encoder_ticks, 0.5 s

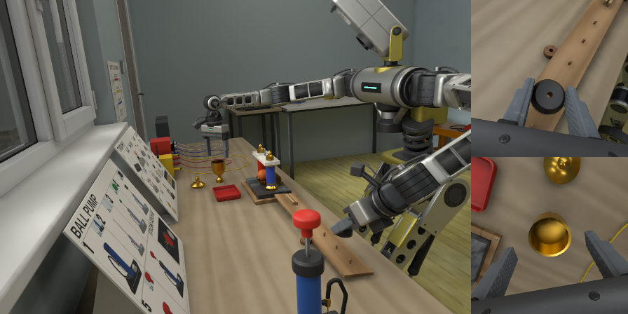R joints 83 26 -77 37 -102 91 -30, 612 -299 122, 0 0 -100, 66 -75 0, 85. L joints 92 86 -118 85 -32 56 -99, 417 403 89, 33 -68 -66, -92 -39 -5, 38. Torso joints 334. Base. Camera 767 1084 463, -16 -95 -25, -98 18 -8
2994,2340,1173,2472,890,3083,1702,85,3098,3025,709,3018,1685,2681,923,38,334,0,0,2048

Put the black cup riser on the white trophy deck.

2994,2340,1173,2471,890,3082,1701,85,3134,3022,764,3261,1481,2535,1266,28,334,0,0,2048
